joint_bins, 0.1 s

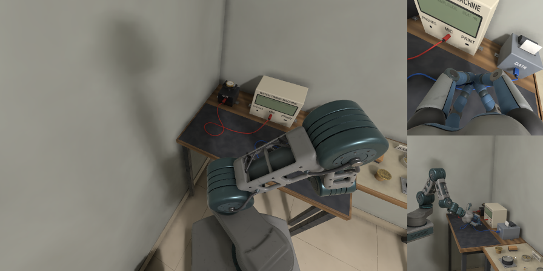R joints -33 122 32 131 -51 -7 51, 461 -260 876, 78 -28 -56, -54 -76 -36, 2, tips 0 -13 156, 9 0 154, 0 7 154, -17 0 157. Torso joints 548. Base. Camera 14 162 1513, 61 -2 -79, -3 -100 0

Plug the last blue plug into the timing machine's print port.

137 123 143 124 114 130 119 0 128 128 128 128 128 128 128 128 128 128 128 128 129 128 128 128
